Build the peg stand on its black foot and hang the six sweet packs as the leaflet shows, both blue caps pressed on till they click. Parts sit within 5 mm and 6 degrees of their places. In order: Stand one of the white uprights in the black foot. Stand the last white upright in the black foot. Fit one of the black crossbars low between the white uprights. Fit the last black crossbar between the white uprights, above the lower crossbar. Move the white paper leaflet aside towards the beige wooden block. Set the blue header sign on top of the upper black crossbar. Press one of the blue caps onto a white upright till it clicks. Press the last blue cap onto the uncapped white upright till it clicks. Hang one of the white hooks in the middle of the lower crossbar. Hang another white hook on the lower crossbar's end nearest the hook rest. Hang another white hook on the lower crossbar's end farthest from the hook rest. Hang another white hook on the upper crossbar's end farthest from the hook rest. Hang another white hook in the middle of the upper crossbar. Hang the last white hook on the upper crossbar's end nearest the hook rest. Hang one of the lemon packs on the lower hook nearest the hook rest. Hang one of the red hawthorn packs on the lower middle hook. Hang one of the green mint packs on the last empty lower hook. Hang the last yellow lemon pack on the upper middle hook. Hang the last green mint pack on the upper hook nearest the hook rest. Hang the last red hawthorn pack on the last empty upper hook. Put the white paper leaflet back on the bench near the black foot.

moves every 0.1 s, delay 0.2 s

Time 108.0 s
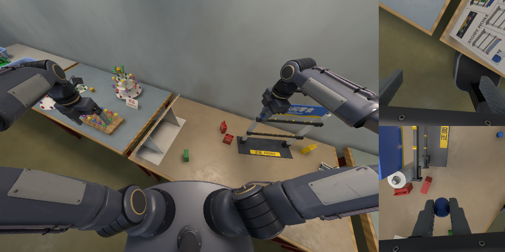C555 R588616345500600499506499400021e609553272 L399610333500600500600500500110e421534259 E500554

R512495517e505515518
R505498506
hold
hold
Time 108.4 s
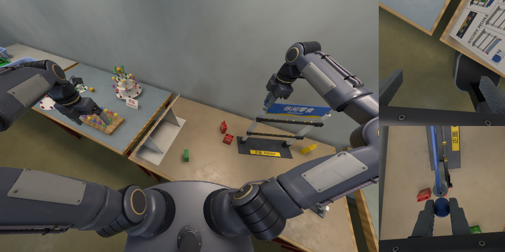C555 R596610361499600500490500401021e611561284 L399610332500600500600500500110e421534259 E500554

R499499498500501500500
hold
R500500499500500500500
R501502499
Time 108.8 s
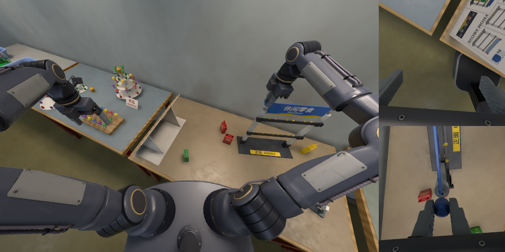C555 R596609361500600500489500401021e611561285 L399610332500600500600500500110e421534259 E500554

R503505498
R504508497
R504510498
R503510498
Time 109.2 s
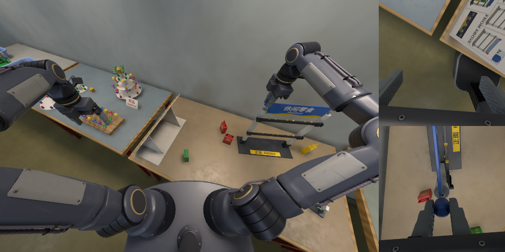C555 R596611361500600500489500401021e611561284 L399610332500600500600500500110e421534259 E500554

R502509499
R500509499
R500508499
R500508499
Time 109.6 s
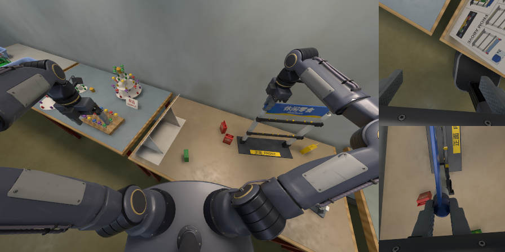C555 R598615361500600500489500401021e613562284 L399610332500600500600500500110e421534259 E500554

R500508499
R500508498
R501511498
R501512499499500501500
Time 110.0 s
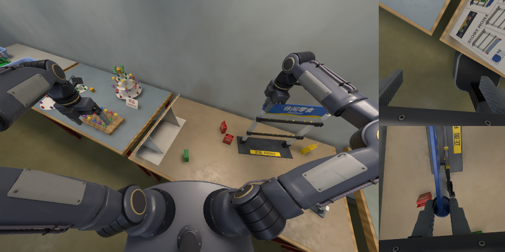C555 R597617361500600501489501401021e613563284 L399610333500600500600500500110e421534259 E500554

hold
hold
hold
R502511499
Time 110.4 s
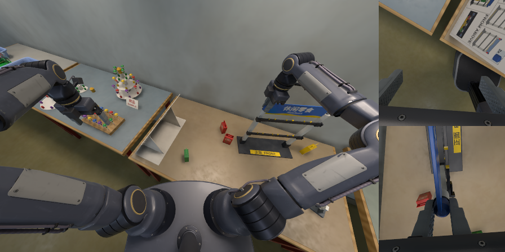C555 R598618361500600501489500401021e614563285 L399611333500600500600500500110e422534260 E500554

R502509499
R501504499
R501500499
R501497499
R500495498
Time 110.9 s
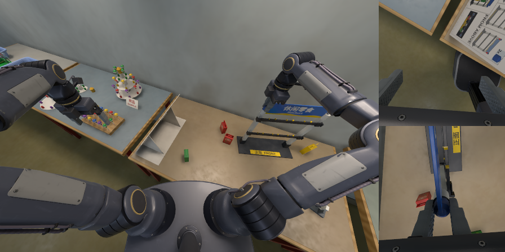C555 R598618361499600500489500401021e614563285 L399610333500600500600500500110e421534260 E500554

R499494498
hold
hold
hold
